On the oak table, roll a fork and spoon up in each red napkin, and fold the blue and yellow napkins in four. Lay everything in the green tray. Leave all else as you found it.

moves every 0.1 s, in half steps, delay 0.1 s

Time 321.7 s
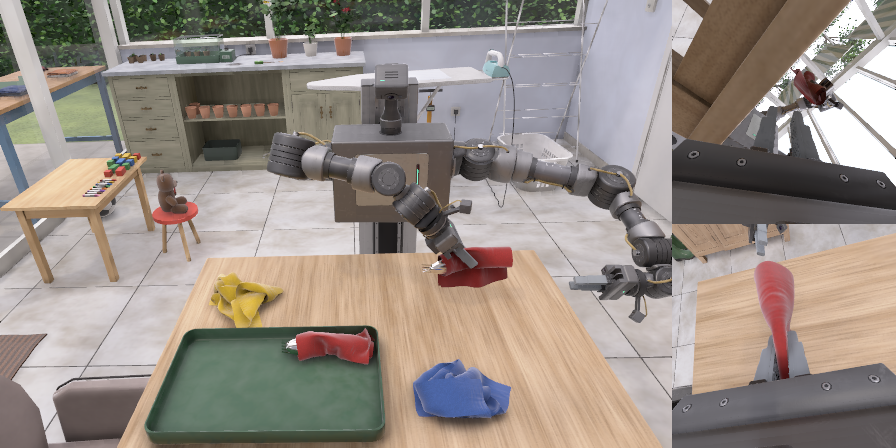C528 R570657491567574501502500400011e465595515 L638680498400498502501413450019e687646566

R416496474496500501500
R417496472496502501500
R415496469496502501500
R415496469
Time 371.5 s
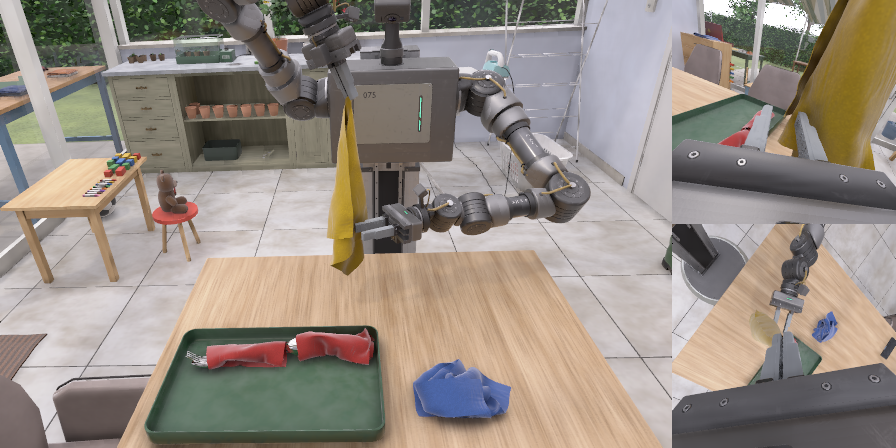C528 R503560502538593499573469439002e433510553 L504631486407500463463500593031e632631520

hold
hold
hold
hold
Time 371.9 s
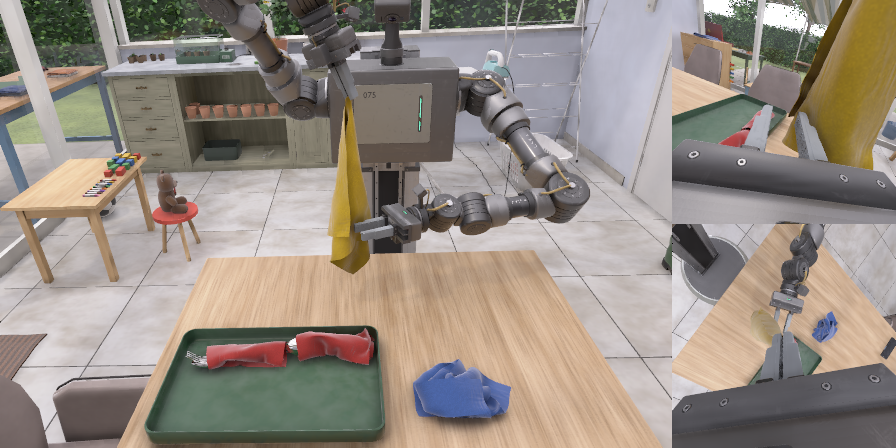C528 R503560502538593499573469439002e433510553 L504631486407500463463500593031e631631520

hold
L507500502
L513500503500502500500
L519500505
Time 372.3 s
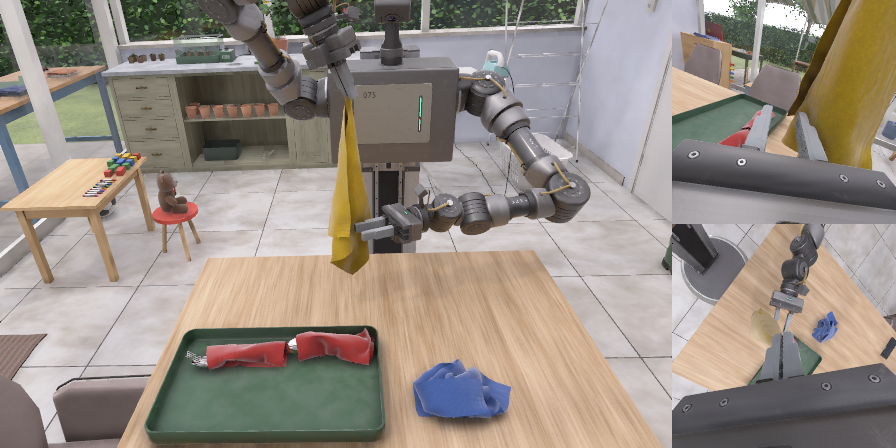C528 R503560502538592499573469439002e433510553 L505631486407500463463500593031e632631520

R500500500500502500500 L524500506500504500500
R500500500501506502500 L526500510500506500500
R500500500504512502500 L528500508500506500500
R500498500507518499500 L527500511500506500500
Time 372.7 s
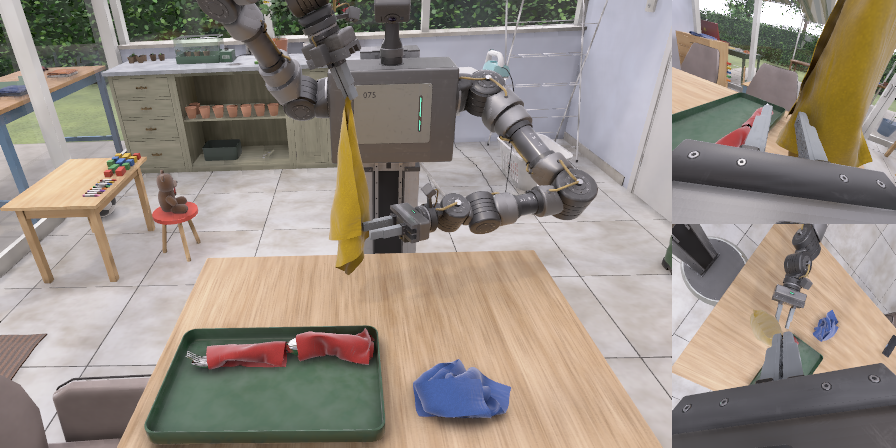C528 R503560502537593498572470437002e433510553 L509631488406500466466500594031e636630522

R500498500509524498500 L529500510500506500500
R498500501512528498500 L526500510500506500500
R498500501513530500500 L525500511500506500500
R500500500513532500500 L525500511500506500500
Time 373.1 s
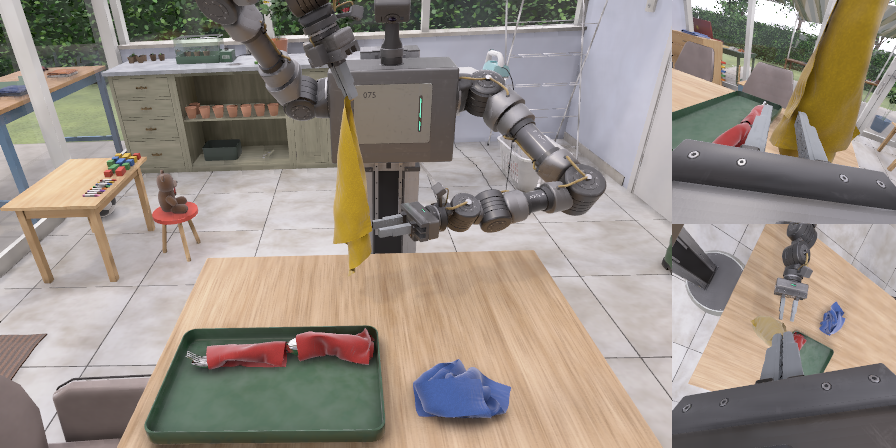C528 R503560502538593498560474424002e432510552 L515631490405500470470500595031e642628524

R503500500513532500500 L526502512500506500500
R501500502513532500500 L525502511500504500500
R498500501513532500500 L523502512500506500503
R497500500512532498500 L521500513500508500500
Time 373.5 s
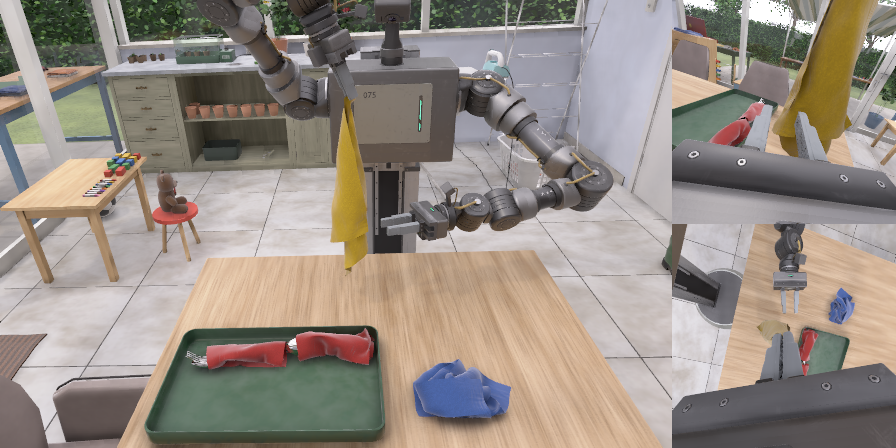C528 R503560502537593498539482409002e432512551 L520632492404500474474500596033e648626527

R500500500513530497500 L521500513500510500500
R500500500514530499500 L521500513500510500500
R500500500513532500500e502500499 L523500512500510500500
R500500500513532500500 L523500515500512500500
